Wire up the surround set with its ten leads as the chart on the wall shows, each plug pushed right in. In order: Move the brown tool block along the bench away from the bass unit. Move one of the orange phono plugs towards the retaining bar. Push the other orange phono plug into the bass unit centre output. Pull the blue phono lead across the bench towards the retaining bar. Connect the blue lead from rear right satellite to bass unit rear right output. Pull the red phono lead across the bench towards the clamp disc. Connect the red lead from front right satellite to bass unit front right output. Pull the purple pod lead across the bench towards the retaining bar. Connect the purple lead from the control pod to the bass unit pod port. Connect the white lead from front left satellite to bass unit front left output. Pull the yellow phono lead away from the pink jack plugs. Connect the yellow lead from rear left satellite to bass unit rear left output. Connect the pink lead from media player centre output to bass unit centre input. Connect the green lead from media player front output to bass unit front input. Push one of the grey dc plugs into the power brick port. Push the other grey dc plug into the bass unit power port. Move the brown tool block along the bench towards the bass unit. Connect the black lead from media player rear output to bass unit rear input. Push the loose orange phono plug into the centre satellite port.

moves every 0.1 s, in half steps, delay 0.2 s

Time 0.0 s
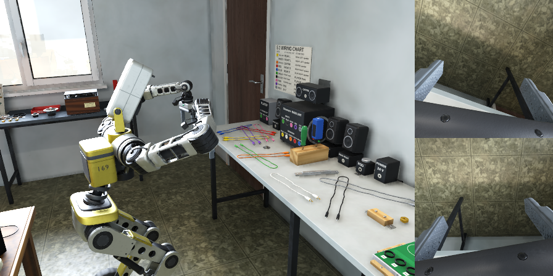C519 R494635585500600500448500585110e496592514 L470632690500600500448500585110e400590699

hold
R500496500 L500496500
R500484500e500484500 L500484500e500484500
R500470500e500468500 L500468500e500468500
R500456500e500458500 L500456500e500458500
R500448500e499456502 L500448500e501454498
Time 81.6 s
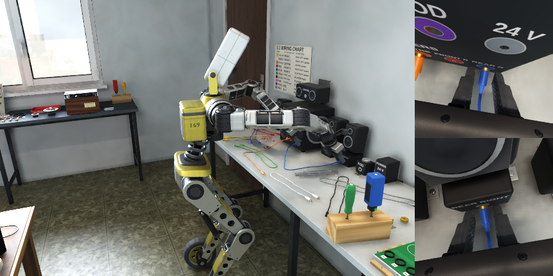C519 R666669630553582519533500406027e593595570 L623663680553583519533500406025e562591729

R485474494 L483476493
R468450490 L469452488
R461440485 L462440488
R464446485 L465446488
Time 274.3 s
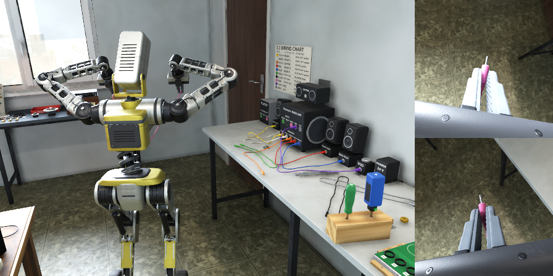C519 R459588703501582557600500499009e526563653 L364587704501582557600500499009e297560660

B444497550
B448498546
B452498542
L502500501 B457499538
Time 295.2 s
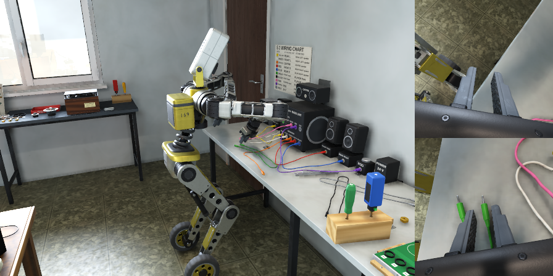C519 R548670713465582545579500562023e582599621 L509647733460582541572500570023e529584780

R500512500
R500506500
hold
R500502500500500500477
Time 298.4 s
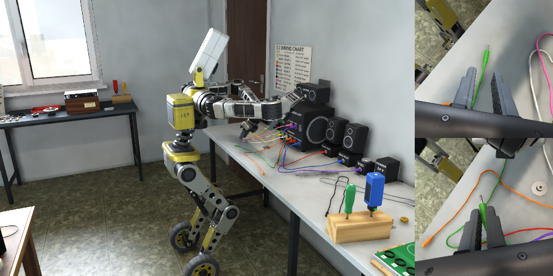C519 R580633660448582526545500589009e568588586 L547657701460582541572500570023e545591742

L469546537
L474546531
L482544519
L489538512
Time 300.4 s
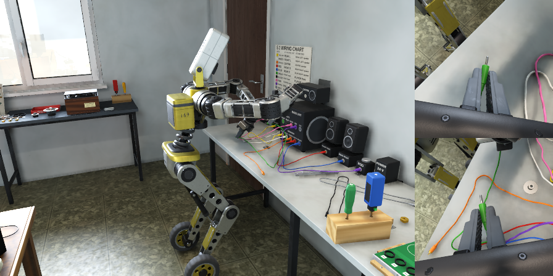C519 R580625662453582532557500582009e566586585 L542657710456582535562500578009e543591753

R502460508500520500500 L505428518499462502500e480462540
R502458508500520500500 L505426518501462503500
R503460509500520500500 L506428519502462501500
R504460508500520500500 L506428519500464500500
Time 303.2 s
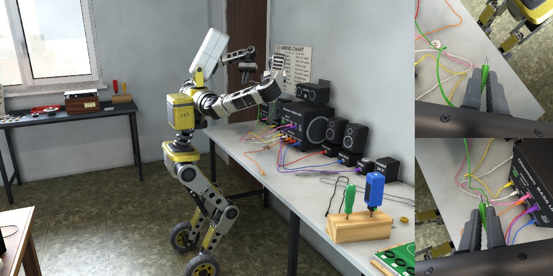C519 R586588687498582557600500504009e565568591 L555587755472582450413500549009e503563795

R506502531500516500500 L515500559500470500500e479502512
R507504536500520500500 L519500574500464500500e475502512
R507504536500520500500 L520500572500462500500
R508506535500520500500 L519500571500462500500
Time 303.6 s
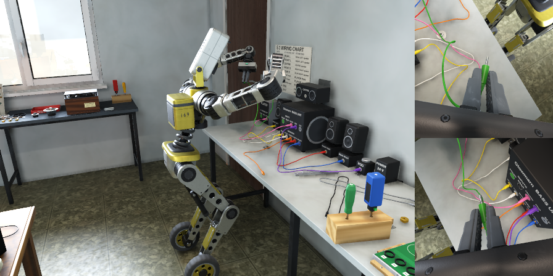C519 R587588692502582557600500496009e566566594 L558587764480582446406500535009e500563797

R507510532500520500500 L518500573500462500500
R507514529500520500500 L519500574500464500500
R508514527500520500500 L520500572502464501500
R508518527500520500500e500480522 L520502570503462499500
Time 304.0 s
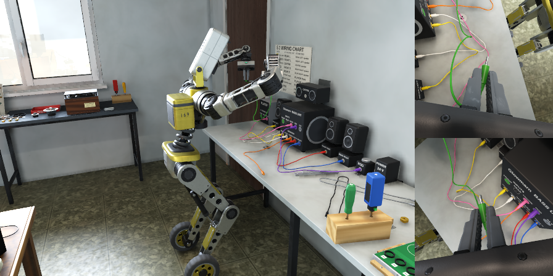C519 R589590699511582556598500481009e567562599 L562587780496582442400500506009e497565799

R507520525500520500500 L520504570501462498500
R507522522500520500500 L518506569500464500500
R507522522500520500500 L519512564500464500500
R508526520500520500500 L519518557500462500500
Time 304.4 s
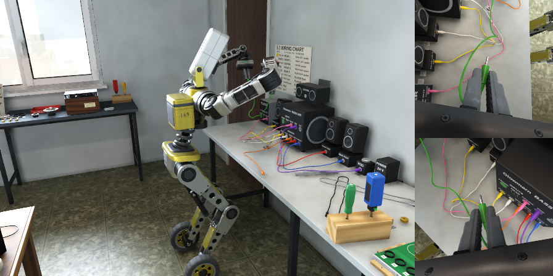C519 R590594705519582554594500466009e568559604 L566588795513582444402500478009e496566800

R507528517501518498500 L516524555500462500500
R507530515500518500500 L516532550501462498500e480504511
R507532515500520500500 L517538546501462498500e476508513
R506534512500520500500 L515544537500464500500
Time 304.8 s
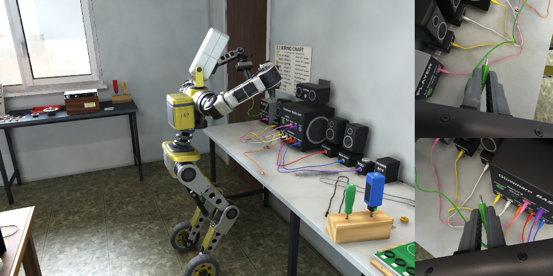C519 R592600709527582551588500452009e569557609 L570592808527582449412500452009e496568801

R506536512500520500500 L515552535500464500500
R508538510500520500500 L514556529500462500500
R508538510500520500500 L513562526500462500500
R508538510500520500500 L513568524500462500500
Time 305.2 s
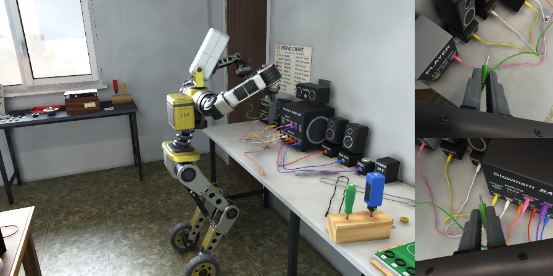C519 R594608712535582546580500439009e569555614 L574603816541582459429500429009e490571804

R507540507500520500500e503492531 L512570521500464500500
R507538507500520500500 L511570520501464498500
R507538507500520500500 L511570520503462499500
R509540508500520500500 L512570521500462500500
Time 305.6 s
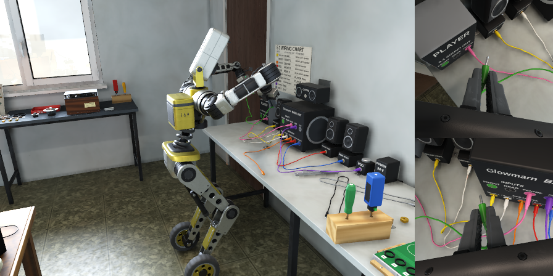C519 R595617714541582540569500428009e571554621 L577618821550582472452500412009e484576807

R509540508500520500500 L514570522500464500500
R507540507500520500500 L512572521500464500500
R506540509500518500500 L512572518500462500500e505522503
R507538507500518500500 L514570519500462500500e506526502
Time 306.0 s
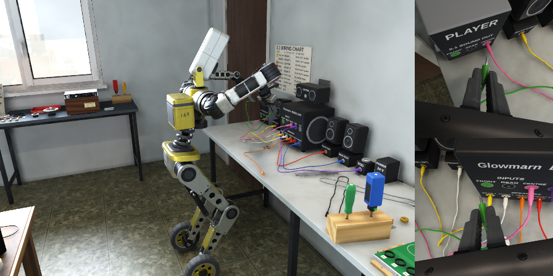C519 R597625715547582533558500418009e572555628 L579633826556582488479500402009e481581809

R507540507500520500500 L512570521500462500500
R509536508500520500500 L512570521500462500500e523518499
R507536507498518499500 L512570521500462500500e526526498
R507536507498518499500 L512568521500464500500e529528496
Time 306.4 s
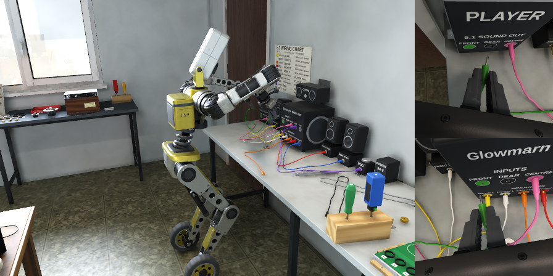C519 R598634717551582526545500411009e574558636 L582649830557582504507500400009e483585809

R504532508500516500500e502514533 L510560517500468500500
R502518504e499506519 L506536509500480500500
R500506500
hold
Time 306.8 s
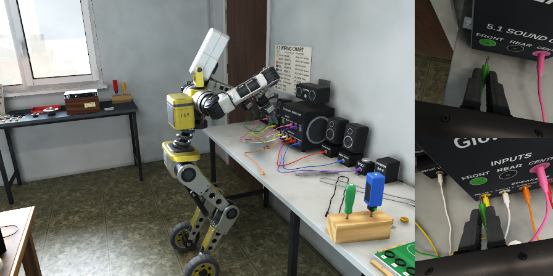C519 R600641719554582519533500406009e575562644 L585663834554582518532500405009e489590808

hold
L500500500
hold
hold
R512498504 L510502507
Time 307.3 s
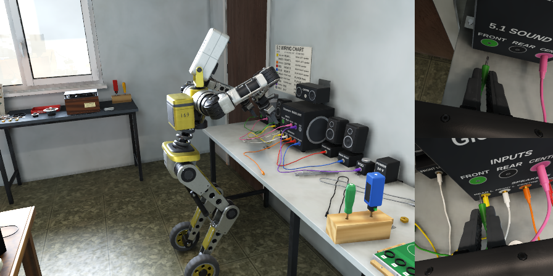C519 R600642719554582519533500406009e574562645 L585663834554582519533500406009e490590808

R524498507 L519502511
R524500507 L520502509
R517500507 L518500505
R511500505 L511500505
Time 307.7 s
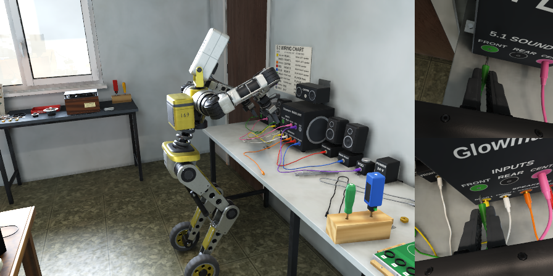C519 R603641720554582519533500406009e575563645 L587664835554582518533500406009e493591807

R508500503 L509500504
R506500502 L508500503
R506500502 L506500502
hold
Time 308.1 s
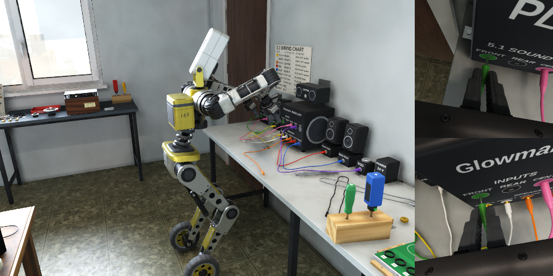C519 R605641721554582519534500406009e575564646 L590664836554582518533500406009e496592806

hold
R509500504 L509500504
R517500507 L515500506
R521500508 L519500508
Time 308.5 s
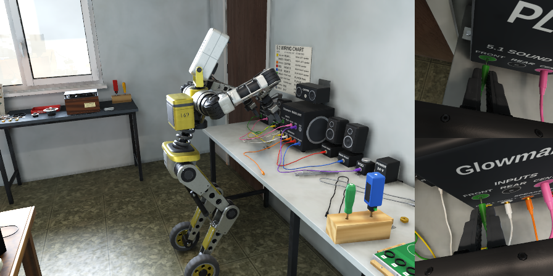C519 R606641721553582519534500406009e575564646 L590664836554582518533500405009e496593806

R521500508 L519500508
R526500508 L523502509
R529500511 L528502509
R529502511 L525502510
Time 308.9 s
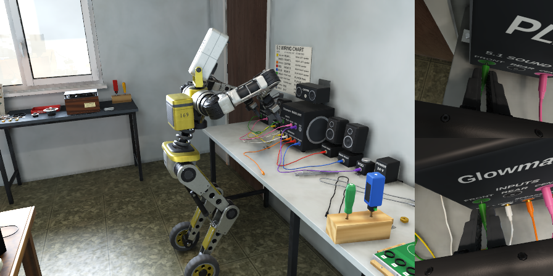C519 R607641721552583518534500406009e576565646 L592664837553583518532499405009e499594805

hold
R514500505 L511500505
R506502502503500495517 L503500502503498495517
R504500501 L503500502
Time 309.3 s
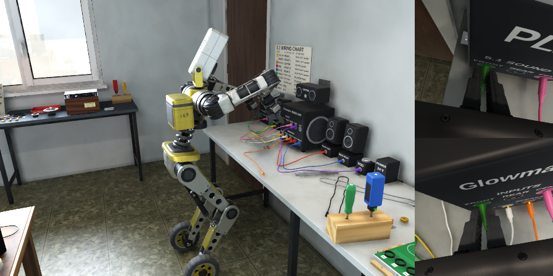C519 R608641722552583518533500406009e576566646 L593664837552583518533499405009e501595804

L500504500501500498500
hold
R496496499 L496496499
R483476493 L482474495
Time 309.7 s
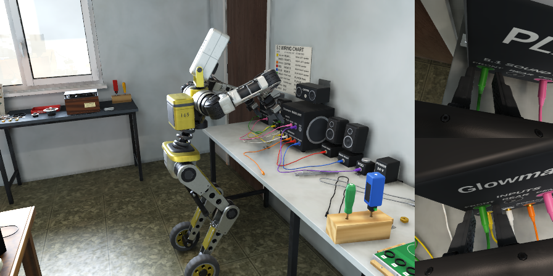C519 R609641722554582519533500406026e576565646 L593664837554582519533500406026e500594805

R469452488e485462487 L468452490
R460440487 L460440487
R462446488 L463446487
R479468492 L479468492
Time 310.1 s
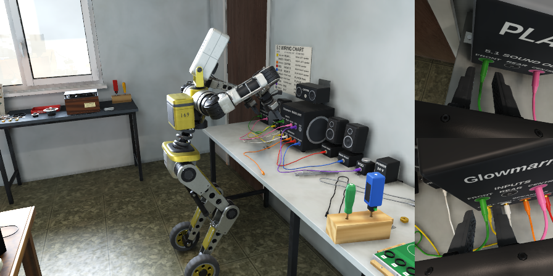C519 R604634720554582520534500406026e574561644 L589657836554582519533500406026e494590807

hold
L501500498
hold
hold
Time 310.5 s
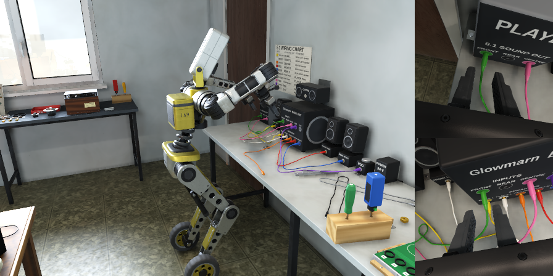C519 R600628719554582520533500406026e572556641 L585651835554582519533500406026e487586808

R516482463500512500500 L489486478
R534464426500522500500 L479472454e464494507
R540454411500524500500 L473462445e461496507
R540456414499524502500 L474464446
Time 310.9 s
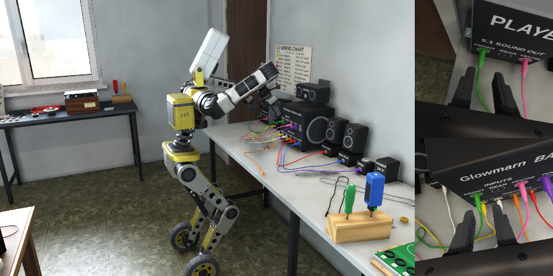C519 R603626713555582516528500404026e572555639 L583649831554582519533500406026e486585808

R541458416500526500500 L476468447
R540462414498526499497e484488443 L476468447
R540464411498524499500e483490444 L474466446
R543468410500524500500e484496445 L474466446
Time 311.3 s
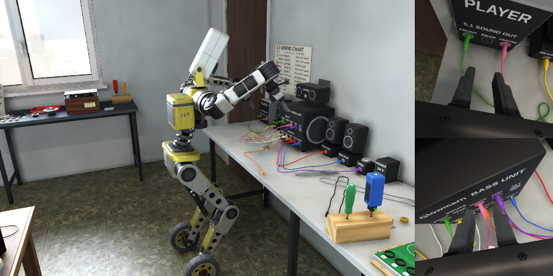C519 R612616694557582506509501400026e570552624 L577641819554582519533500406026e477584810

R544474409500526500500 L474466446
R544478409500526500500 L476466447499498502500
R542484408500526500500e497526449 L474466446
R543490406497526501500e500532451 L474466446500500500500
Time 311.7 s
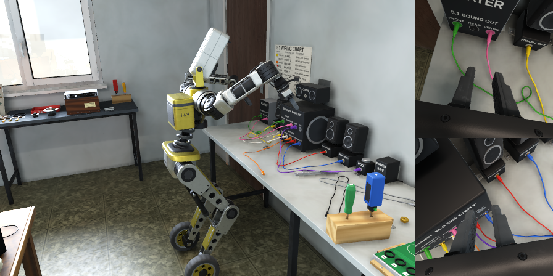C519 R621610674557582495490501400023e566551612 L571634807554582519534500406026e471583810

R545496407498524499500e500534454 L476468447
R544498409498524499500e498534457 L476468447
R543500406500524500500 L474466446
R543500406500524500500 L474466446499500502497
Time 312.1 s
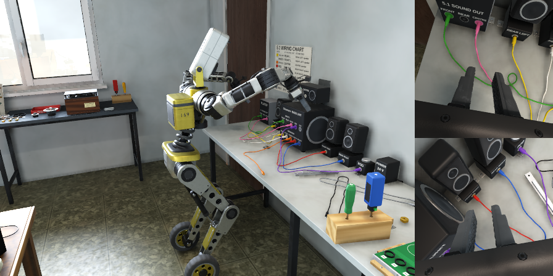C519 R630608654555582484472500404023e565558600 L566626795554582520534500406026e469582810

R543500406500526500500e499528473 L474466446
R544500404498526499500e500528478 L476468447
R544500404498524499500 L476466447500500500500
R543500406500524500500 L474466446
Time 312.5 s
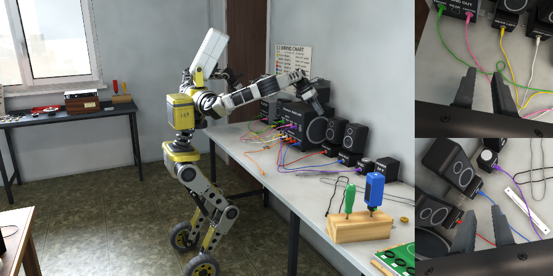C519 R640608633550582474454500411023e565564593 L560618783554582520534500406023e468579809

R544500409500524500500 L477468450e511468491
R543500410498524499500 L479472454
R538498421498522499500 L480476459
R530500436500518500500 L482478466500498500500
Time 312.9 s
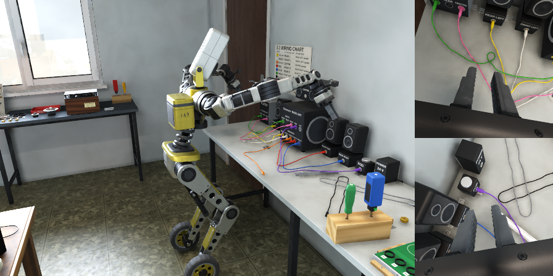C519 R649608612545582465439500421023e565568591 L555611772554582520534500406023e470574808

R517498465 L492488480
R505500489
L500500500
hold
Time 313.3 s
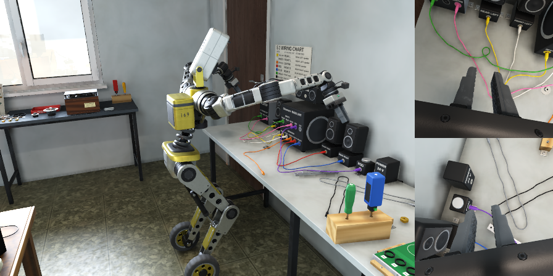C519 R654608601541583461431500428023e567569592 L552607766554582520535500406023e472569806

hold
hold
B499500498
B498500494
B497500487
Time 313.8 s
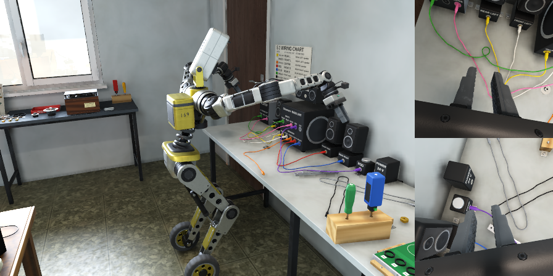C519 R654608601541582461431500428023e567569592 L552607766554582520535500406023e472569806

B496500479
B494500472
R499500497 L501500498 B492500466
B490500459
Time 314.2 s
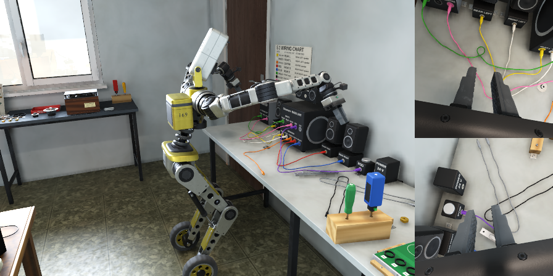C519 R649608592539582459427500431023e562569588 L554607762555582518530500405023e476569806

B489501453
R498500499 B488501447
L500500500 B486501442
R498498499500502500500 B485501437
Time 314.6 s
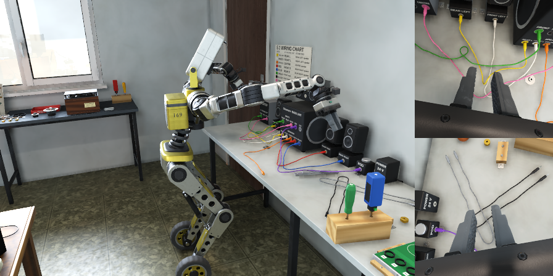C519 R632608568533582454419500441023e546569578 L560607750556582510518500402023e487569804

L498498499500502500500 B484501433
R500500500 L500500500 B484501429
B483501425
B482501422
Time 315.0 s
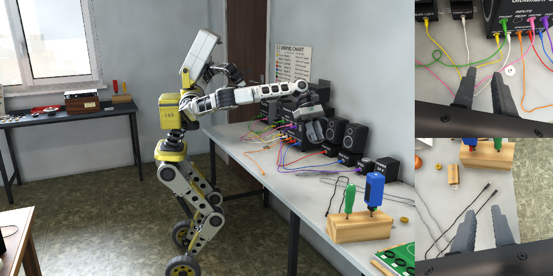C519 R600608539523582448409500459023e519569565 L566607730557582499497500400023e505569798

B481501420
B481501419
B481502418
B481502417
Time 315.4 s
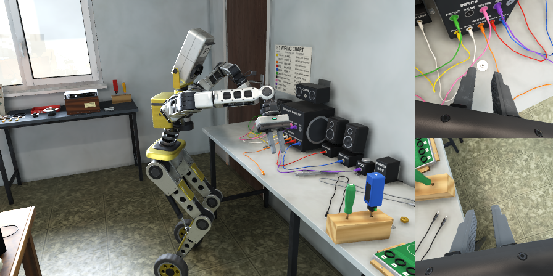C519 R555608511510582444402500482023e483569556 L568608706555582485473500404023e524569787

B481502417
B481501418
B481501419
B482501421
